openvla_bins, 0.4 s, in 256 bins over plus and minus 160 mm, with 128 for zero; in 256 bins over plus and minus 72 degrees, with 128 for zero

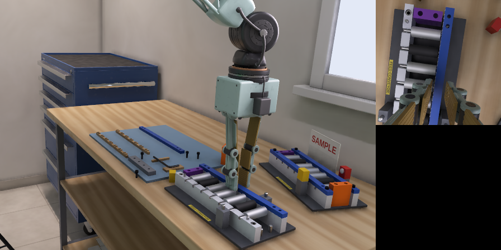R 120 126 888, -6 96 28, 83 -11 54, 26. Base. Camera 429, 6 -96 -27

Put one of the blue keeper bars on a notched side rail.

129 117 126 128 128 128 38 128 128 128
